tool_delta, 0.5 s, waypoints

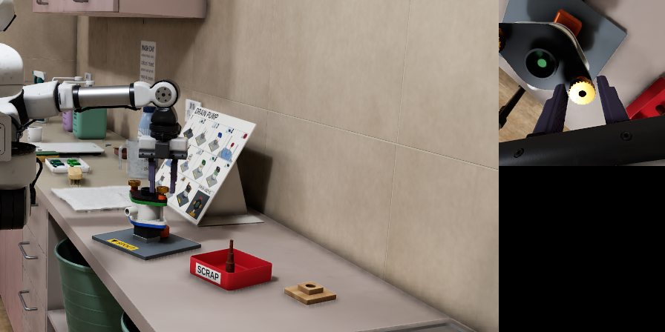R -184 369 1698, 1 100 0, 100 -1 2, 37. Base. Camera 1434, 1 18 98, 100 -6 0

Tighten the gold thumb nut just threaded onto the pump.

R500500500500501376500
